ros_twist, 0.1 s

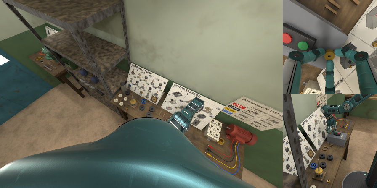R 390 -295 103, 6 -1 -100, 92 -40 6, 25, tips 0 -21 151, 18 10 151, -18 10 151. Base. Camera 97 11 926, 51 9 -85, 17 -99 0

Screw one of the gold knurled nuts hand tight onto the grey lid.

twist: {linear: {x: 0.000, y: 0.000, z: 0.000}, angular: {x: 0.02, y: 0.08, z: 2.22}}
gripper: {position: 0.023}
thumb: {thumb_x: 0.000, thumb_y: 0.000, thumb_z: 0.000}
index: {index_x: 0.000, index_y: 0.000, index_z: 0.000}
middle: {middle_x: 0.000, middle_y: 0.000, middle_z: 0.000}
cmd_vel: {linear: {x: 0.000, y: 0.000}, angular: {z: 0.00}}
